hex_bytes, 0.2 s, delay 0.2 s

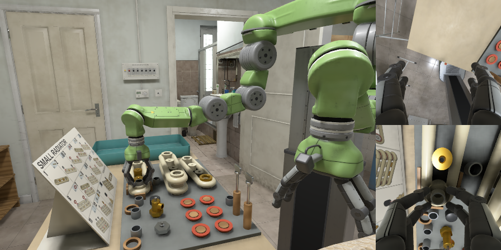R -198 389 790, 0 100 0, 92 0 38, 31, tips 19 -23 147, 18 23 146, -18 23 146, -18 -23 146. L 232 247 347, 0 100 0, -57 0 82, 126, tips 18 74 147, 18 -74 147, -18 -74 147, -18 74 147. Base. Camera 458, 0 21 98, 100 2 0

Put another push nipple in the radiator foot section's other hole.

5AD7927467FD806926C11800800800800800800800800800800800800800800800800800800000800800800800800800800800800800800800800800800
